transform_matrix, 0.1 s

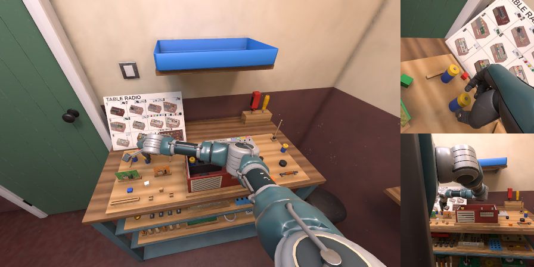R 694 -65 64, 17 3 -98, 97 15 18, 23, tips 15 20 124, 15 73 125, 6 44 74, -10 40 66, -21 39 60. Base. Head -31 40. Camera 128 -46 629, 66 -39 -64, -51 -86 0
matrix: -0.155 0.972 0.175 0.694 0.988 0.152 0.030 -0.065 0.003 0.177 -0.984 0.064; gripper: 0.023; thumb: 0.015 0.020 0.124; index: 0.015 0.073 0.125; middle: 0.006 0.044 0.074; ring: -0.010 0.040 0.066; little: -0.021 0.039 0.060
base: 0.000 0.000 0.000
head: -0.532 0.694

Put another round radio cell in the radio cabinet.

gripper: 0.018; thumb: 0.015 0.026 0.124; index: 0.014 0.068 0.125; little: -0.021 0.039 0.059
